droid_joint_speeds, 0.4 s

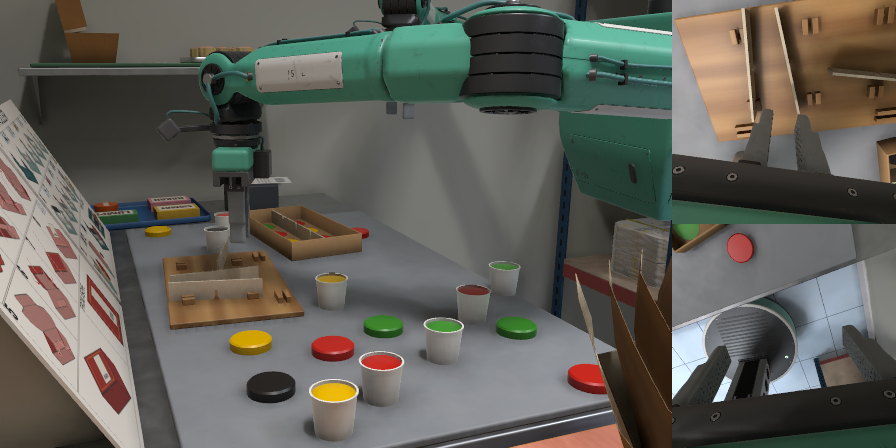R joints 122 65 -99 128 -67 97 -116, 414 -283 240, 0 0 -100, 0 -100 0, 110. L joints 96 13 -99 60 98 -86 33, 739 72 101, 0 0 -100, -21 -98 0, 22. Torso joints 519. Base. Camera 770 993 332, -17 -96 -23, -98 18 0

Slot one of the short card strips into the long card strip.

[0.00, 0.00, 0.00, 0.00, 0.00, 0.00, 0.00, 0.00, -0.06, 0.09, 0.00, -0.09, -0.05, 0.04, 0.20, 0.80, 0.000, 0.000, 0.000, 0.000]
